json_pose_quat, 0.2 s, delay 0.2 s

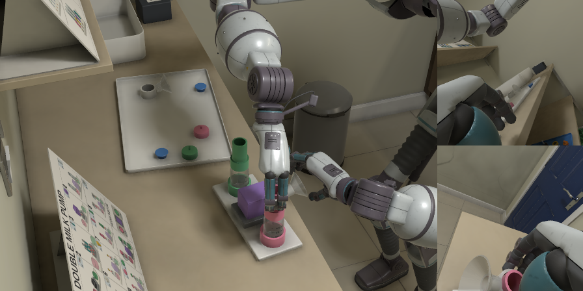R 721 159 160, 0 1 -100, 57 82 1, 40, tips 21 28 153, 34 89 154, 9 88 154. L 554 59 41, 9 -57 -81, -14 80 -58, 62, tips 22 -16 153, 34 -99 155, 9 -99 155. Base. Camera 1371 1058 1213, -38 -67 -64, -87 50 -1
{"right": {"position": [0.721, 0.159, 0.160], "rotation": [0.001, 0.296, 0.955, 0.004], "gripper": 0.040, "thumb": [0.021, 0.028, 0.153], "index": [0.034, 0.089, 0.154], "middle": [0.009, 0.088, 0.154]}, "left": {"position": [0.554, 0.059, 0.041], "rotation": [0.023, -0.079, 0.949, -0.304], "gripper": 0.062, "thumb": [0.022, -0.016, 0.153], "index": [0.034, -0.099, 0.155], "middle": [0.009, -0.099, 0.155]}, "base": [0.000, 0.000, 0.000]}

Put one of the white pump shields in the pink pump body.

{"right": {"position": [0.721, 0.159, 0.149], "gripper": 0.025, "thumb": [0.023, 0.051, 0.147], "index": [0.033, 0.076, 0.152], "middle": [0.008, 0.077, 0.151]}, "left": {"middle": [0.009, -0.100, 0.155]}}
